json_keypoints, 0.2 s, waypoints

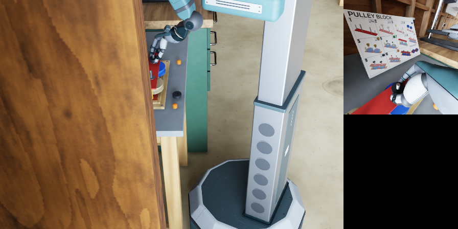R 410 70 950, 27 51 -82, 82 -56 -7, 19, tips 15 23 124, 15 69 126, 7 44 74. Base. Camera -409 1299 1847, 40 -66 -63, -87 -48 -6
{"arm": {"points": [377.1, 8.7, 1047.7, 393.9, 80.6, 951.1, 425.7, 58.9, 948.2], "thumb": [15.3, 22.8, 124.2], "index": [14.9, 69.2, 125.6], "middle": [6.6, 43.7, 74.5]}, "base": [0.0, 0.0, 0.000]}

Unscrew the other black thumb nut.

{"arm": {"points": [376.7, 8.9, 1047.4, 400.3, 76.1, 950.2, 418.4, 63.8, 948.6], "thumb": [17.3, 42.9, 119.1], "index": [18.0, 48.7, 119.4], "middle": [6.6, 43.7, 71.5]}}
